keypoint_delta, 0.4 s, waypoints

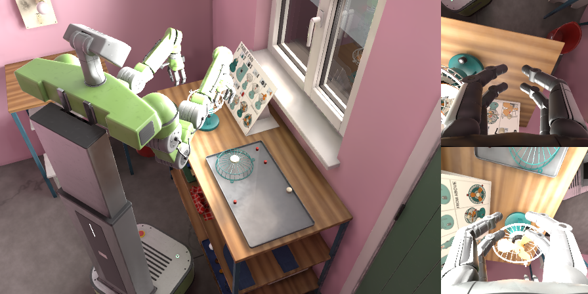R 8 1259 1445, 0 100 2, -82 1 -58, 37, tips 18 -27 147, 18 26 146, -18 26 146, -18 -26 146. L -223 1315 1672, 0 100 0, -51 0 86, 23, tips 18 19 146, 18 -20 147, -18 -20 146, -18 19 146. Base. Camera 1486, 0 74 68, 100 0 0

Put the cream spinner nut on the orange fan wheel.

R587551392487500515513499477t500501501i500501500m500500500r500499500 L500500500500501501500501501t500499500i500499500m500500500 B500500500
